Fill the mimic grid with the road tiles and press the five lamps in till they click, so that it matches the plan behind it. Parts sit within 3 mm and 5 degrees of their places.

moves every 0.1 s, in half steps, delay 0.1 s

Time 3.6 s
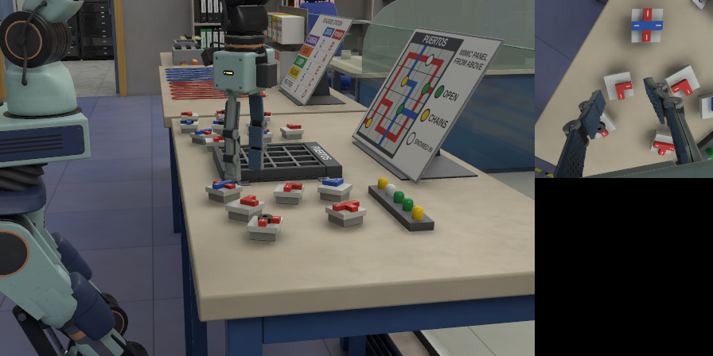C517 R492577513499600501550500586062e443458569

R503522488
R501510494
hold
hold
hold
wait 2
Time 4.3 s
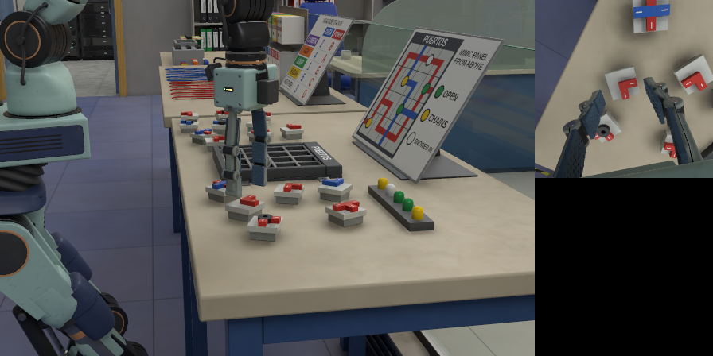C517 R493581511500600500554500584062e447461567

R501500502
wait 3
R496510501
R493520500
R494526499
R499526498
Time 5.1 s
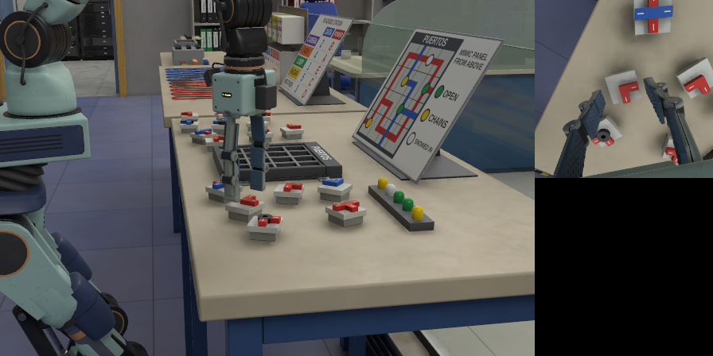C517 R492584511500600500554500584062e447462567

R500520500
R500512500500500500473
R500504500
hold
hold
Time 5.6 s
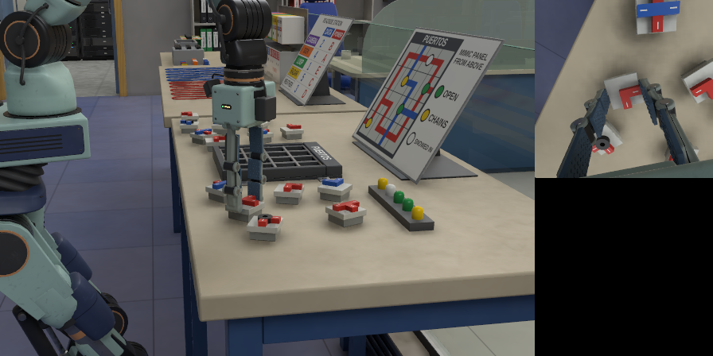C517 R492588511500600500554500584046e449464565

hold
hold
R500498500
R500486500
R500470503500498500500
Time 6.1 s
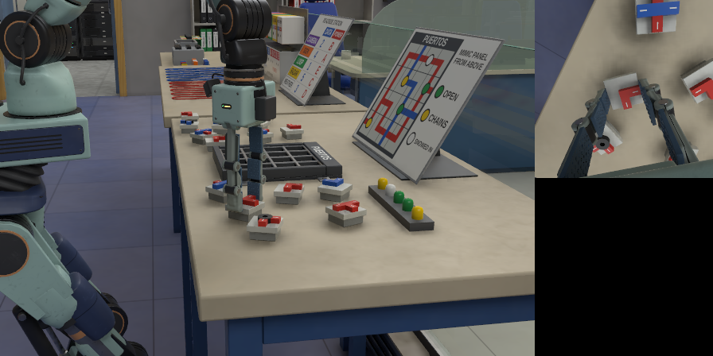C517 R492587511500600500554500584046e449464565

R499450516500488500500
R497436535500478500500
R492448566500470500500
R490470593501466502500
R491488607501462502500
